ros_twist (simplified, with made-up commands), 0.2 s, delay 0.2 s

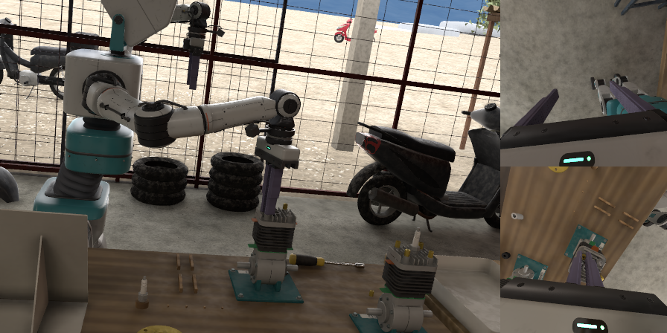R 476 -483 224, 0 0 -100, -31 95 0, 9. L 324 299 417, 0 0 -100, 0 -100 0, 128. Base. Camera 152 -1718 638, 20 95 -24, 98 -17 14

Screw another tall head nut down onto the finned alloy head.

right_twist: {linear: {x: -0.003, y: 0.000, z: -0.001}, angular: {x: 0.00, y: 0.00, z: -2.04}}
right_gripper: {position: 0.000}
left_twist: {linear: {x: 0.000, y: 0.000, z: 0.000}, angular: {x: 0.00, y: 0.00, z: 0.00}}
left_gripper: {position: 0.128}
cmd_vel: {linear: {x: 0.000, y: 0.000}, angular: {z: 0.00}}
